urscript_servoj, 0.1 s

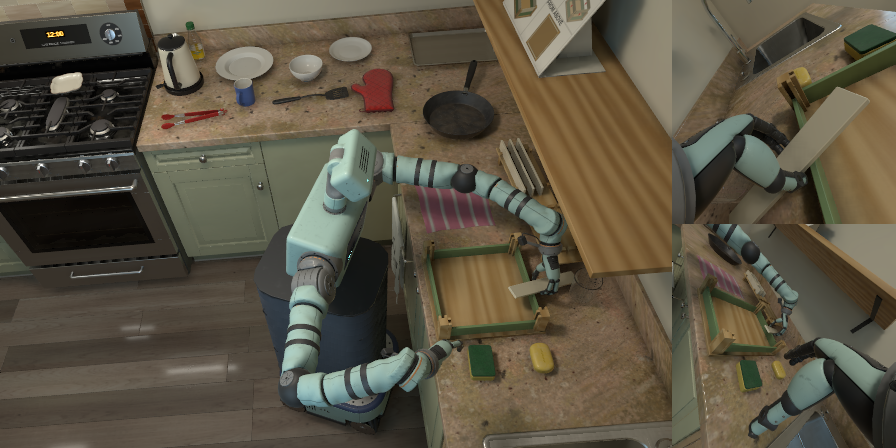R joints 34 91 5 98 154 -91 -8, 450 -354 1142, 11 19 -98, 51 83 22, 81, tips 13 -10 103, 18 89 104, 3 90 105. L joints 95 31 -74 40 133 -75 1, 665 64 970, -22 -6 -97, -66 74 10, 35, tips 13 -13 104, 18 -60 105, 3 -61 105. Torso joints 221. Base. Camera 508 -1023 2421, -27 60 -76, 94 34 -7
servoj([0.5857, 1.5914, 0.0820, 1.7171, 2.6791, -1.5917, -0.1366]) # right
rq_move(0) # right
set_thumb([0.013, -0.010, 0.103]) # right
set_index([0.018, 0.089, 0.104]) # right
set_middle([0.003, 0.090, 0.105]) # right
servoj([1.6614, 0.5451, -1.2839, 0.7061, 2.3262, -1.3125, 0.0141]) # left
rq_move(144) # left
set_thumb([0.013, -0.013, 0.104]) # left
set_index([0.018, -0.060, 0.105]) # left
set_middle([0.003, -0.061, 0.105]) # left
set_torso([0.221])
set_base([0.000, 0.000, 0.0000])

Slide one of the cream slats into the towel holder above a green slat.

servoj([0.5848, 1.5915, 0.0828, 1.7173, 2.6793, -1.5917, -0.1367]) # right
servoj([1.6675, 0.5569, -1.2871, 0.7358, 2.3217, -1.3095, 0.0363]) # left
rq_move(191) # left
set_thumb([0.014, -0.027, 0.102]) # left
set_index([0.017, -0.052, 0.103]) # left
set_middle([0.003, -0.054, 0.103]) # left
set_base([0.000, 0.000, -0.0001])
